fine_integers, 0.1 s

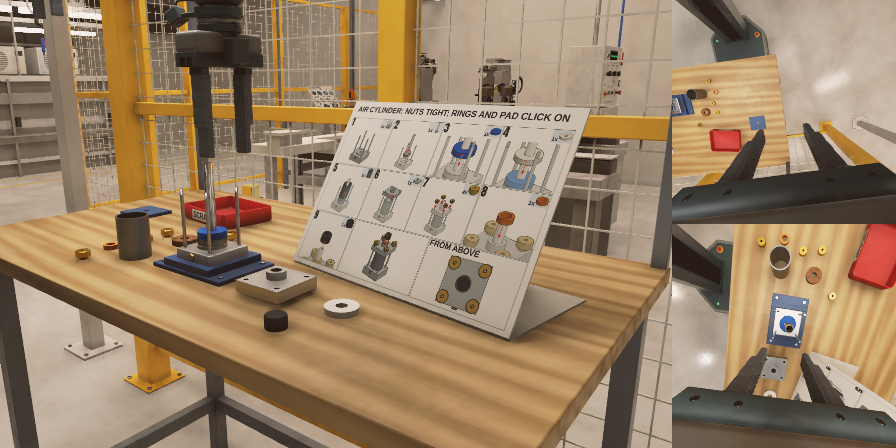R 483 -277 1043, 0 0 -100, 100 0 0, 62. L 560 383 1296, -1 -1 -100, -1 100 -1, 70. Base. Camera -100 -954 1140, 76 60 -24, 62 -78 -1
48281,-27747,104332,-22187,-22230,20,6244,56030,38342,129567,116,-31360,98,7020,0,0,0

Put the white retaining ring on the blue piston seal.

47687,-34793,101455,-22190,-22218,67,6244,56000,38206,129622,115,-31366,70,7020,13,7,1
